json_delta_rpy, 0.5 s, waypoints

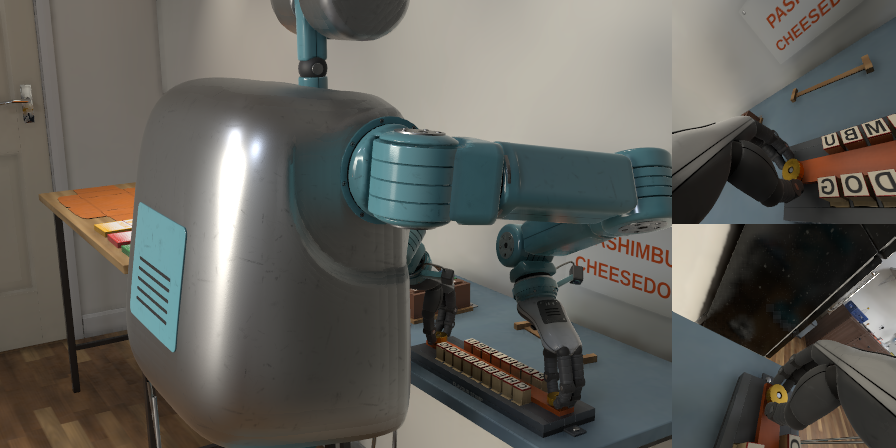R 398 -143 45, -1 -2 -100, -36 -93 3, 24, tips 16 27 124, 24 65 125, 6 66 125. L 396 149 45, 2 1 -100, -88 -48 -3, 25, tips 15 -26 124, 24 -67 126, 7 -65 125. Base. Camera -433 -982 589, 47 85 -24, 87 -49 -3

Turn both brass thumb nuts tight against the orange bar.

{"right": {"position": {"x": -0.6, "y": -0.6, "z": 0.3}, "rotation": {"roll": 0.0, "pitch": -0.1, "yaw": -51.6}, "grip": 0.09, "thumb": {"thumb_x": 0.1, "thumb_y": 7.3, "thumb_z": -1.8}, "index": {"index_x": -1.1, "index_y": -4.6, "index_z": -1.0}, "middle": {"middle_x": -0.3, "middle_y": -4.7, "middle_z": -1.5}}, "left": {"position": {"x": -0.2, "y": -1.3, "z": -1.4}, "rotation": {"roll": -0.2, "pitch": 0.1, "yaw": -54.5}, "grip": 0.08, "thumb": {"thumb_x": 1.1, "thumb_y": -11.9, "thumb_z": -1.9}, "index": {"index_x": -0.5, "index_y": 8.5, "index_z": -1.8}, "middle": {"middle_x": 0.0, "middle_y": 4.8, "middle_z": -1.4}}, "base": {"forward": 0.1, "left": 0.5, "turn_left": 0.0}}
